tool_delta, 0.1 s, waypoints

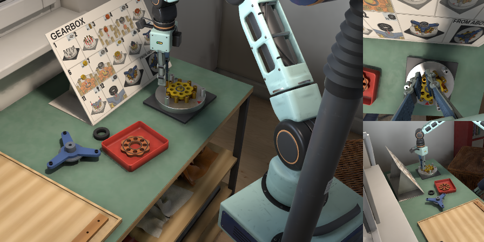R -29 817 1213, 0 100 0, 24 0 97, 13. Base. Camera 903, 2 63 77, 100 -4 0

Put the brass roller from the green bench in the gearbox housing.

R500501504500500502487 B500500500
